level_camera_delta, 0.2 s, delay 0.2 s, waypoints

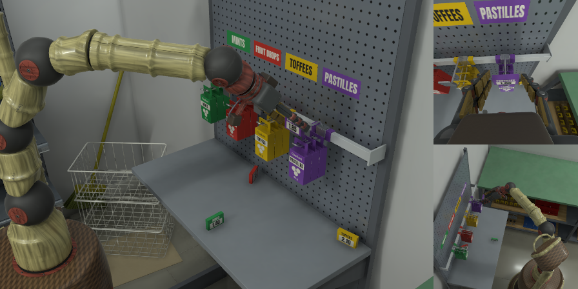R 169 534 1022, 60 68 41, 56 0 -83, 71. Base. Camera 924, -2 51 86, 100 4 0

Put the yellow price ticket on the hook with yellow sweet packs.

R480480470499500500503 B499500500
